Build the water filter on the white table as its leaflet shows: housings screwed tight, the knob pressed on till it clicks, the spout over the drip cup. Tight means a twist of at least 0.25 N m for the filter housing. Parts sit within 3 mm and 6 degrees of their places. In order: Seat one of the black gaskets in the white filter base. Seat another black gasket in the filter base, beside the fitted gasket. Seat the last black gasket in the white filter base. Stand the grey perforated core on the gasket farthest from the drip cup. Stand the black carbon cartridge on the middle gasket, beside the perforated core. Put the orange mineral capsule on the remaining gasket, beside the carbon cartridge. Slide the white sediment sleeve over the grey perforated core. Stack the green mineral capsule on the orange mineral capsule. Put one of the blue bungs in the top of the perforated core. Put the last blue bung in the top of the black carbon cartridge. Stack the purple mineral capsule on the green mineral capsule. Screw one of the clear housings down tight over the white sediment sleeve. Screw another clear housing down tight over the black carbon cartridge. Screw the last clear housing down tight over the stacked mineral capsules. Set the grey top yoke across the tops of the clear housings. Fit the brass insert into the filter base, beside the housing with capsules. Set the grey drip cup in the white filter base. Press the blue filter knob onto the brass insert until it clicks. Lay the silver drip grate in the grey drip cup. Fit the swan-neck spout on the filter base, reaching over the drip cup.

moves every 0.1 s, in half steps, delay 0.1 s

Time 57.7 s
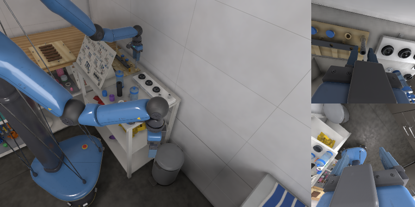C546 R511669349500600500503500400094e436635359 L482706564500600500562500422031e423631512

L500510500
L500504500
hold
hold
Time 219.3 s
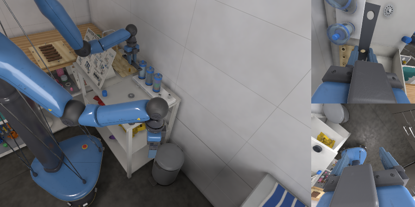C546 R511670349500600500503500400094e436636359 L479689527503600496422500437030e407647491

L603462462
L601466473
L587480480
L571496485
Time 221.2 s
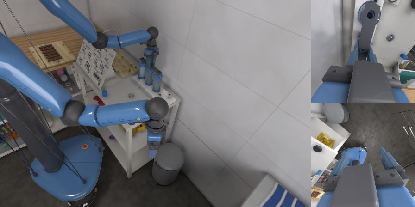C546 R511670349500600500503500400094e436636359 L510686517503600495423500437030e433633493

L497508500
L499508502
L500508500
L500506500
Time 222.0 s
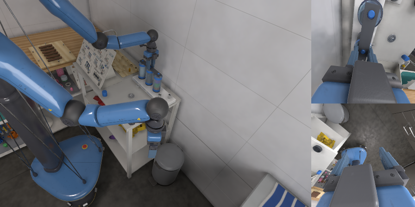C546 R511670349500600500503500400094e436636359 L510690517503600495423500437030e432634493

hold
L500502500500500500500
L500500500
hold
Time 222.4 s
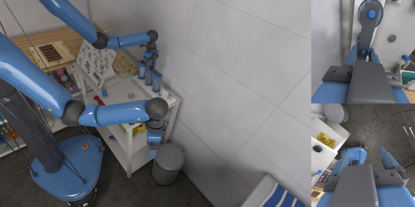C546 R511670349500600500503500400094e436636359 L510691517504600495422500437040e432634493

hold
hold
L498484499
L497468503500500500491
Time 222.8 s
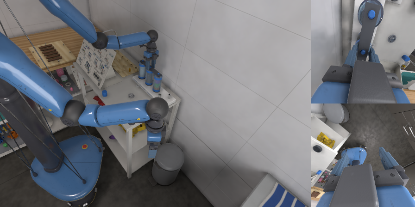C546 R511670349500600500503500400094e436636359 L510690517503600495422500437040e432634493

L492454514502496501500
L483448527505492504500
L469460552506488505500
L454478573507482508500
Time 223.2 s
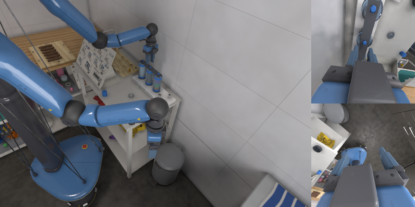C546 R511670349500600500503500400094e436636359 L507680522502600498425500434031e432633494

L443500587510478510500
L439520589513474513500
L435542581512472514500
L435558571510472516500
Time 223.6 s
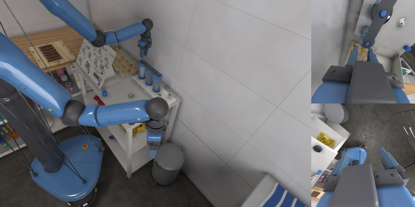C546 R511670349500600500503500400094e436636359 L494682541494600505439500421031e429634500

L436572554510472516500
L439580541510474516500
L441590529509478515500
L444592522507482511500
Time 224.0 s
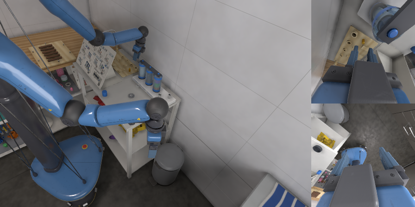C546 R511670349500600500503500400094e436636359 L480699552480598509456499410031e425635503

L453582516505488507500
L463566514502492504500
L475546508
L483526505
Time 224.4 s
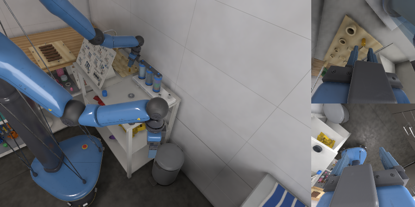C546 R511670349500600500503500400094e436636359 L470716556474596509464499407031e424635506

L493510502
L497502500
hold
L500500500
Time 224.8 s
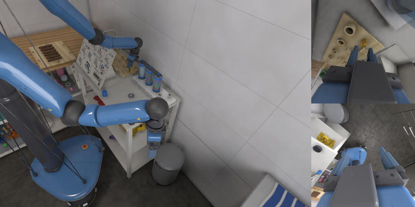C546 R511670349500600500503500400094e436636359 L469719556474596509464500407031e424635507

hold
hold
L501514498
L501528498
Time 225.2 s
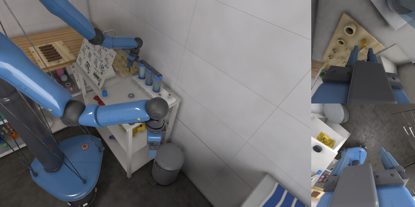C546 R511670349500600500503500400094e436636359 L469719557474596509464500407031e424635507

L500530500
L500524500501500498476
L500514500
hold
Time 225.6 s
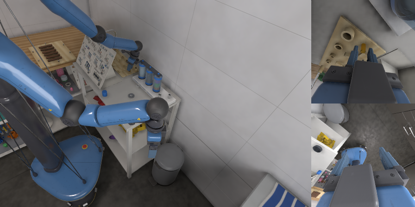C546 R511670349500600500503500400094e436636359 L469725556474596510464500407031e427632509

L500500500
hold
hold
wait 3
L500486500500502500500
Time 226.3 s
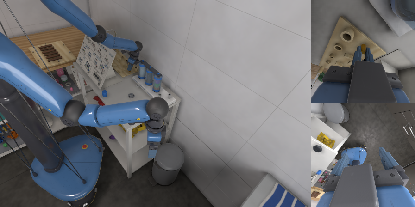C546 R511670349500600500503500400094e436636359 L469726556475596510464500407015e427631509

L500468497500504500500
L502444488500510500500
L503426477502514501500
L505424455500520503500
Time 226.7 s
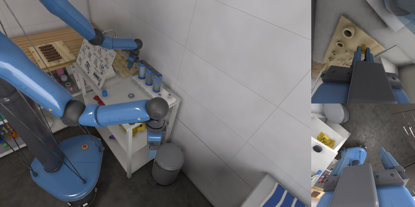C546 R511670350500600500503500400094e436636359 L470719555476596511460500408015e422636505

L508430432499528502500
L511448416499532502500
L515464404499534502500
L522472402500538500500
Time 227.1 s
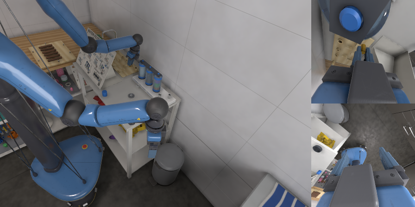C546 R511670349500600500503500400094e436636359 L471704542478596516443501418015e415644494

L529474403500540500500
L537476406499542502500
L546476411499542502500
L555474416500540500500
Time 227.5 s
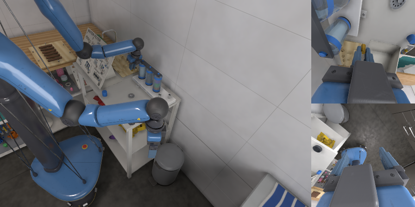C546 R511670349500600500503500400094e436636359 L478698520483596523421501439015e411647484

L562474419498540499500
L569474424497540500500
L578472429500538500500
L584474437500536500500
